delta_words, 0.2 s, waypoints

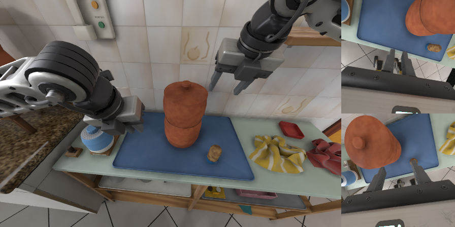R 155 166 290, -3 93 37, 98 9 -16, 62. L -102 258 217, 17 93 32, 98 -18 -1, 17. Base. Camera 1346, 0 67 74, 100 0 0

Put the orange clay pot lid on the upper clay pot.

R right 19 down 3 near 17 tipnear 1 tipleft 1 L right 0 tipaway 0 B500500500
